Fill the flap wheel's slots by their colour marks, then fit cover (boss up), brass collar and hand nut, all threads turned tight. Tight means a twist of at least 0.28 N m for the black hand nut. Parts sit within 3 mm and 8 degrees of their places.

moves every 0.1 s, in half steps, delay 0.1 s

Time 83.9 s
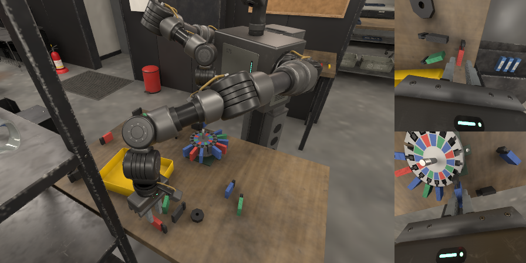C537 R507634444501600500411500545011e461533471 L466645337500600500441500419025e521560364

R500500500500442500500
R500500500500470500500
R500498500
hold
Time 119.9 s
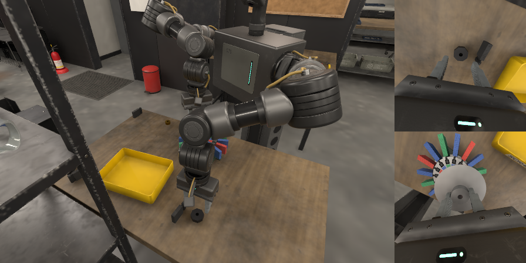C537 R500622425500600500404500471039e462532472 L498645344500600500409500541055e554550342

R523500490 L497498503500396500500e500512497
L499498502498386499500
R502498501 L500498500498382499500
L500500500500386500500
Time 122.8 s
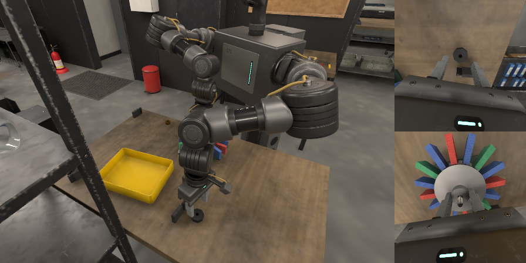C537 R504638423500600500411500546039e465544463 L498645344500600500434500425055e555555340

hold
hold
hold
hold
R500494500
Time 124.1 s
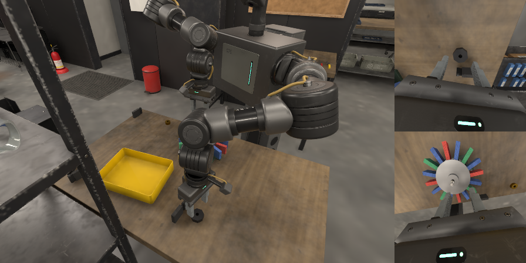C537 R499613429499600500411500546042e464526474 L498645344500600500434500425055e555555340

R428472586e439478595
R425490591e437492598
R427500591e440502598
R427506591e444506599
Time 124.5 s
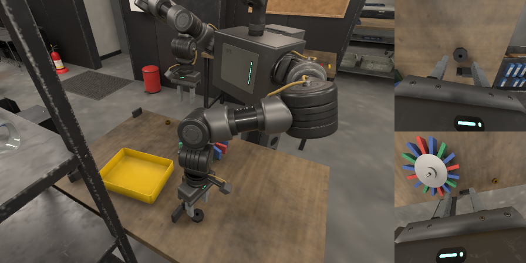C537 R485608446500600500411500546042e453520493 L498645344500600500434500425055e555555340

R429518589500502500500e447516596
R431536586e450530588
R437556578
R443572567
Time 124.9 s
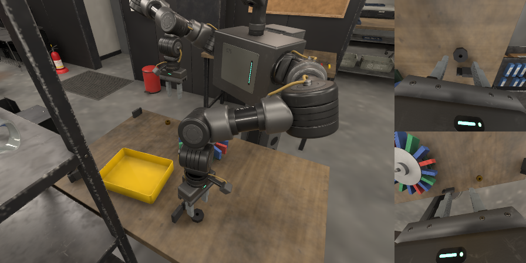C537 R471613464500600499412500547042e442523513 L498645344500600500434500425055e555555340

R452586556
R460594550
R467598541e467574522
R472594534
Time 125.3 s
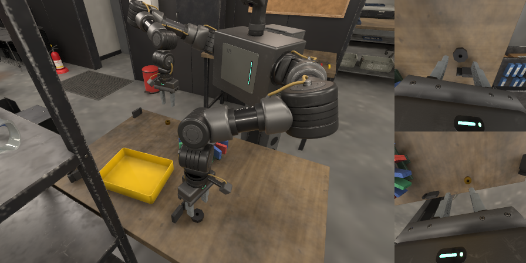C537 R462631475500600500412500547042e432537523 L498645344500600500434500425055e555555340

R481576523
R487554516
R495528506
hold
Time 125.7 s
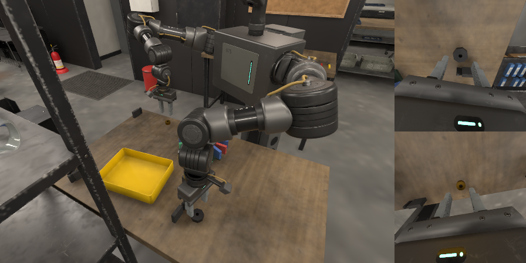C537 R458645480500600500412500547042e428550526 L498645344500600500434500425055e555555340

hold
hold
hold
R500520503
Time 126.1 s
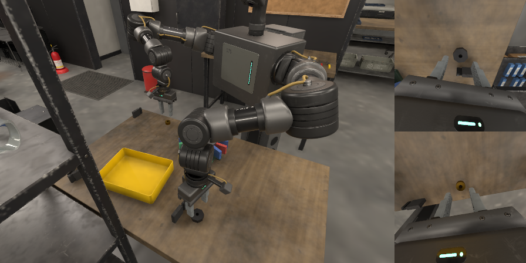C537 R458645480500600500412500547042e428551526 L498645344500600500434500425055e555555340

R502540504
R502556504
R500558500
R500548500
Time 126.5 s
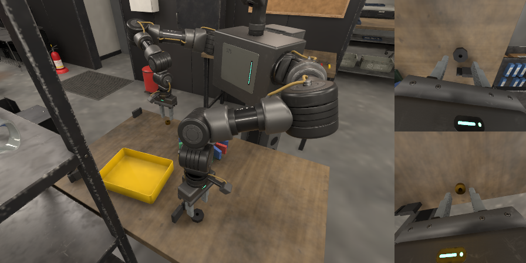C537 R458653480500600500412500547042e427556525 L498645344500600500434500425055e555555340

R500534500500500500500
R500516500
hold
hold
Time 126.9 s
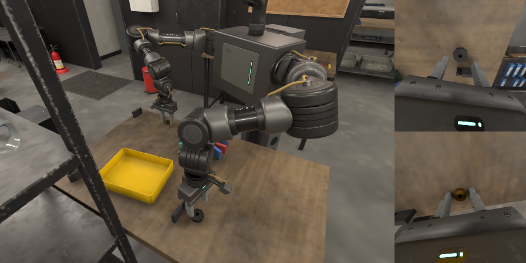C537 R458659480500600500412500547042e426563524 L498645344500600500434500425055e555555340

R500500500500500500460
R500500500500500500460
R500500500500500500460
hold
hold
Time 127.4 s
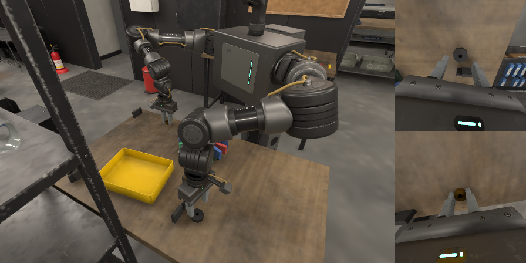C537 R458659480500600500412500547025e426563524 L498645344500600500434500425055e555555340

hold
R502502501
Re502492494
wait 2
R500498500
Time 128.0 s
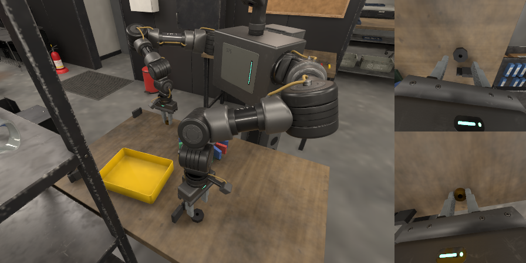C537 R458659480500600500412500547025e426562523 L498645344500600500434500425055e555555340

R500482500
R500458500
R503428497
R507406495
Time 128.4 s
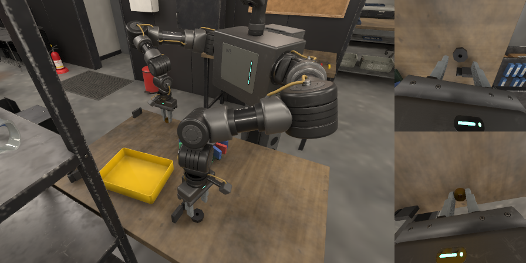C537 R458654480500600500412500547025e426559524 L498645344500600500434500425055e555555340

R514394486
R520394475
R532402457
R545416444e538428446
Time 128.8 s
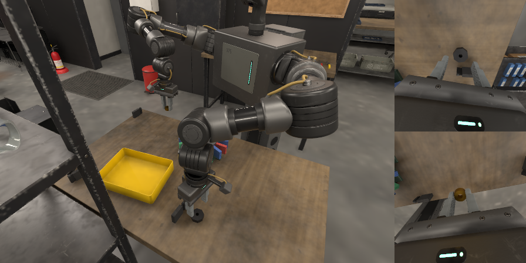C537 R461633477500600500412500547025e430543525 L498645344500600500434500425055e555555340

R559442427e541442420
R568466416e542464403
R571488411e542484393
R571496411e547494394
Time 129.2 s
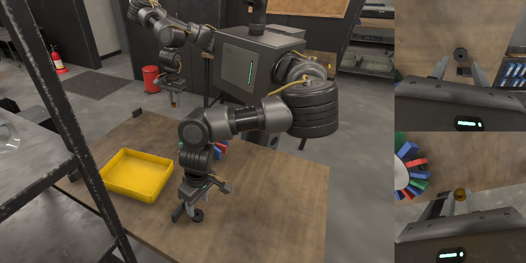C537 R473623462500600500412500547025e438532510 L498645344500600500434500425055e555555340

R573500409e553498396
R571500411
R573500409
R571500411
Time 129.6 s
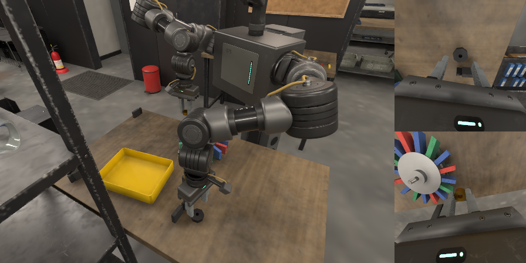C537 R487623444500600500412500547025e448531489 L498645344500600500434500425055e555555340

R569500414
R564500420
R553498437
R537498458
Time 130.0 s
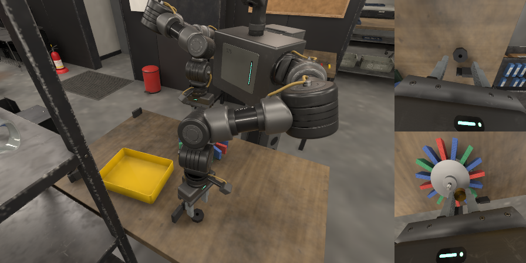C537 R501623427500600501412500547025e461532472 L498645344500600500434500425055e555555340

R516498480
R505500494
hold
hold
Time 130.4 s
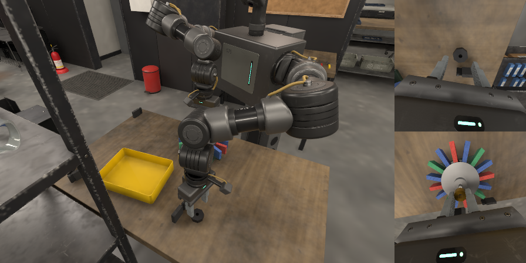C537 R504623422500600500412500547025e467533467 L498645344500600500434500425055e555555340

hold
R500508500 L500502500500492500500
R499518502 L500502500500482500500
R499522502 L499504502500472500500
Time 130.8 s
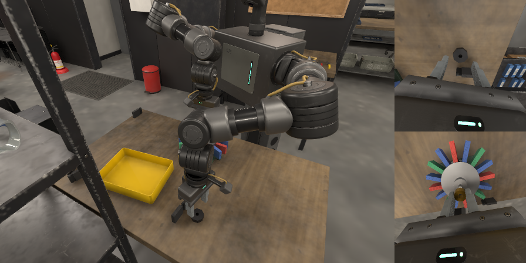C537 R504624423500600500412500547025e466533467 L498645344500600500437500422055e555555340

R500520500500504500500 L499506502500466500500
R500520500500516500500e501512493 L499506502500464500500
R500524500500530500500e498516493 L500506500500466500500e496498502
R500522500500540500500 L500514500500474500500
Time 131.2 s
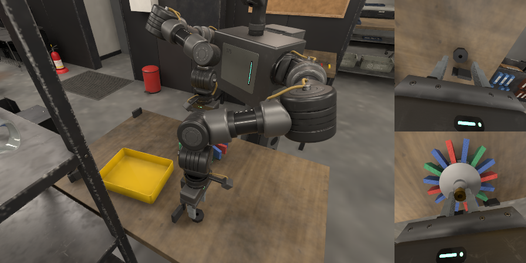C537 R504628422500600500415500553025e466536466 L498646344500600500456500410055e555557340

R499518502500542500500 L499524502500484500500
R499512502500542500500 L499538502500492500500
R500510500500540500500 L500544500
R500510500500540500500 L500544500
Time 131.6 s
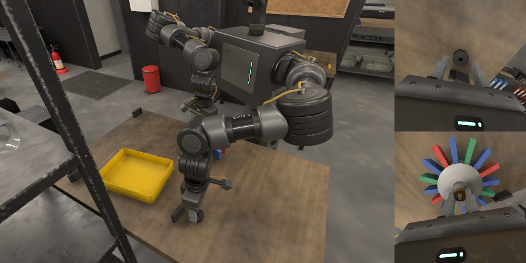C537 R504632423500600500434500575025e465540464 L498652344500600500466500406055e554559340

R502508501500542500500 L500540500500500500460
R502508501500542500500 L500526500500500500460
R500506500500540500512 L500512500500500500460
R500504500500524500500
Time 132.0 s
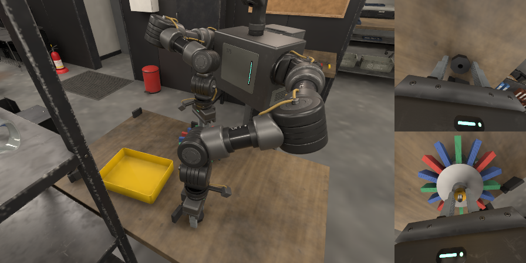C537 R504634423500600500458500591025e464543464 L498659344501600500466500406047e553564340

L500498500499500502460
hold
R500500500500500500500
hold
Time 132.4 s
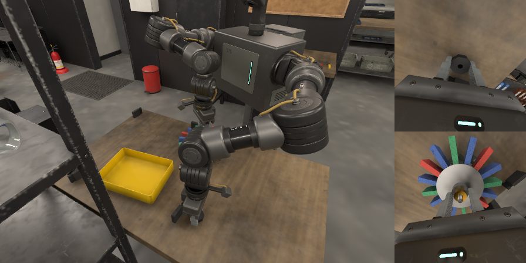C537 R504634422500600500465500594037e464544464 L497659344500600500466500406040e553564340

R499496502
R500480503e509466508
R497460503e514444514 L500496503
R488438508e506436528 L500478503
R475422516 L500454503e503466503
